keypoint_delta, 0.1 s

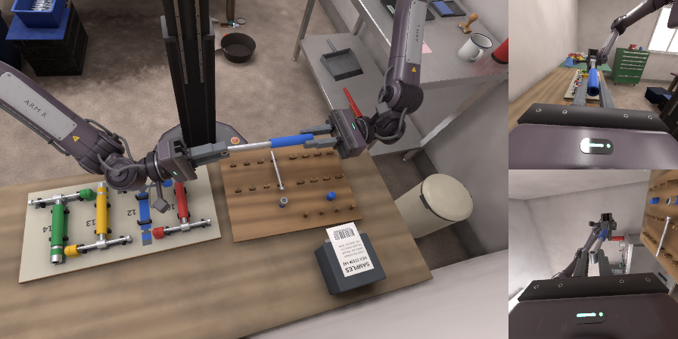R -11 511 322, 95 -21 23, 20 98 5, 17. L 179 514 370, -97 -1 -23, -23 0 97, 21. Base. Camera 1522, 10 87 48, 99 -11 0

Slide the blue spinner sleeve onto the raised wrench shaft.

R500500500503516502497483500 L464499492504500481495500520 B500500500
